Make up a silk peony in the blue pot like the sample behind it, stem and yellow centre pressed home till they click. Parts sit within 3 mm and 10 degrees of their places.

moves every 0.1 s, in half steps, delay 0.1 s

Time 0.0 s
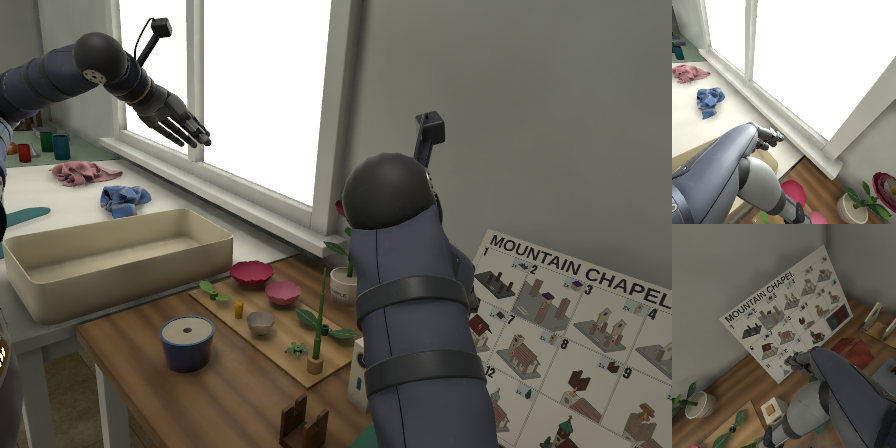C520 R528561374483563576594532494096t515488623i521606624m504606625r487607622l472604602e517570273 L438541464572567517531491405096t515512623i521394624m504394625r487393622l472396602e342537458

hold
R500494500 L500494500
R500480500e500482500 L500482500e500482500
R500464500e500464500 L500464500e500464500
R498454499e500454500 L498452499e500454500
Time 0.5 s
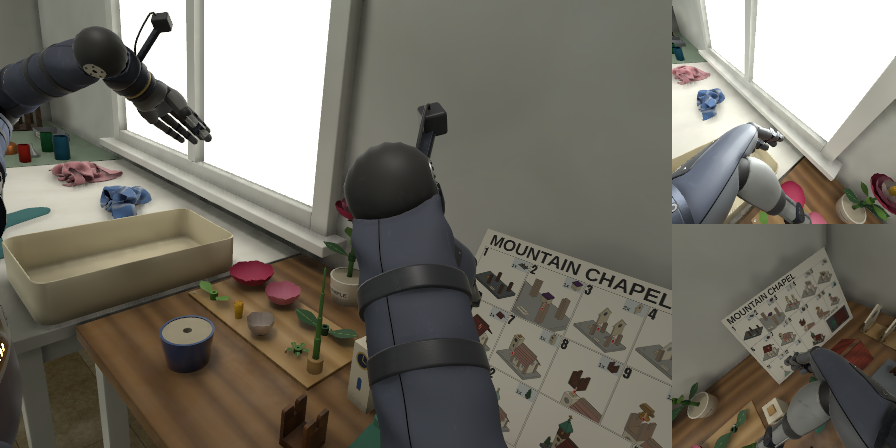C520 R528558374483563576594532494096t515488623i521606624m504606625r487607622l472604602e517569273 L438538464572567517531491405096t515512623i521394624m504394625r487393622l472396602e343536457

R498448499e502452501 L498448499e501452498
R500454500e502456501 L500456500e500456500
R500460500e500460500 L500460500e500458500
R500466500e498464496 L500466500e499464502
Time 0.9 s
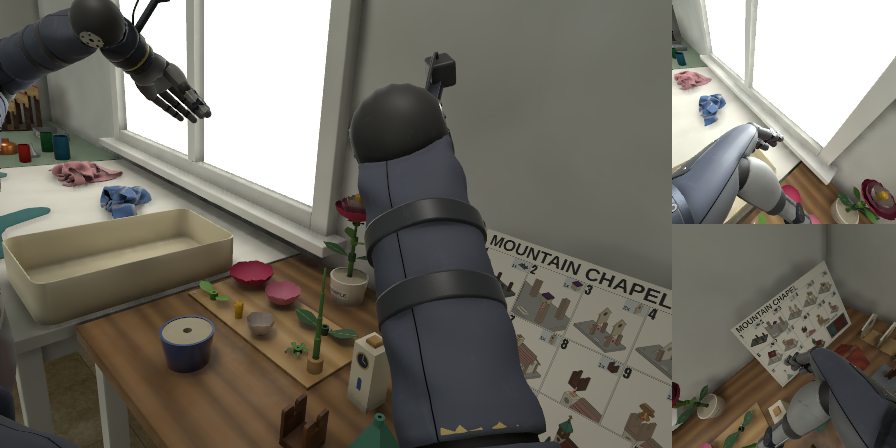C520 R528548374484563576594532494096t515488623i521606624m504606625r487607622l472604602e518558274 L438528464572567517531491405096t515512623i521394624m504394625r487393622l472396602e343525457

R500480500e498474496 L500480500e499476502
hold
hold
hold
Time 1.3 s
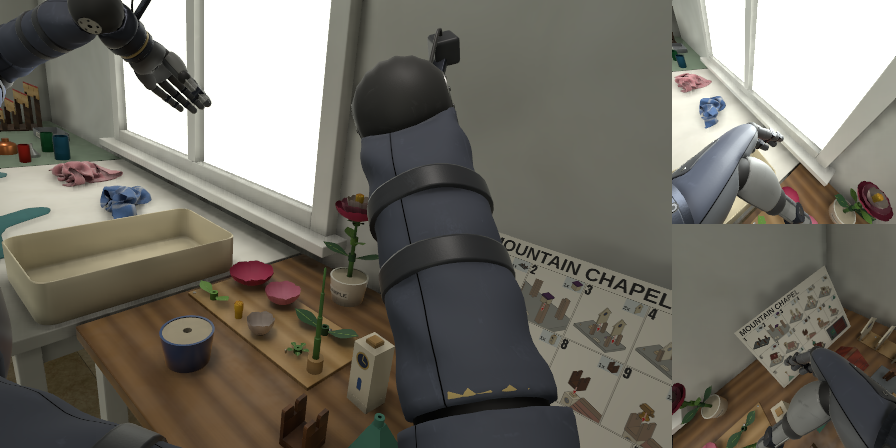C520 R528544374483563576594532494096t515488623i521606624m504606625r487607622l472604602e517553273 L438523464572567517531491405096t515512623i521394624m504394625r487393622l472396602e342520458

hold
hold
Lm500501500
Li498500500m500515500r500508501l500501501
Li496500500m500547485r500538496l502520507
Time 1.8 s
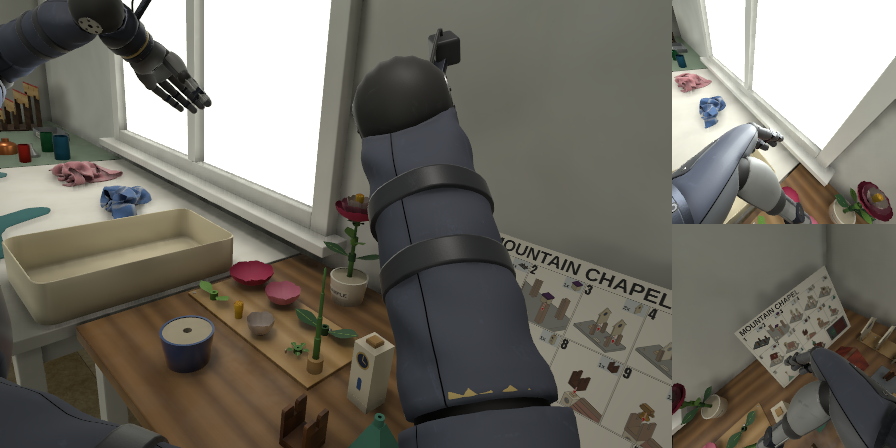C520 R528544374483563576594532494096t515488623i521606624m504606625r487607622l472604602e517553273 L438523464572567517531491405096t515512623i521394624m504394625r487393622l472396602e342520458

Li495500500m501554465r502562471l505552498
Lm502539454r503551451l507561471
Li498500500m502515466r503523453l505538452
Ll502511465
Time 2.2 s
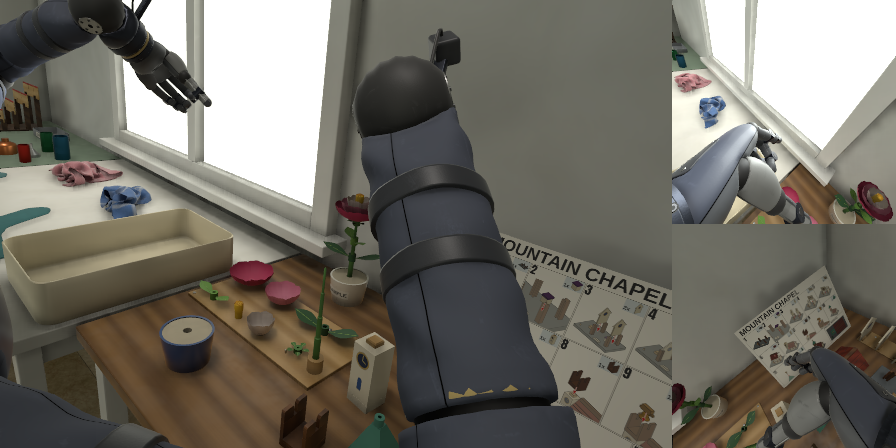C520 R528544374483563576594532494096t515488623i521606624m504606625r487607622l472604602e517553273 L438523464572567517531491405073t515512623i516396624m505452590r489456592l477451598e342520458

Ll500499484
Lr500500498
Rm500499500 Lr500500499
Ri498500500m500485500r500492501l500499501 Ll500500499
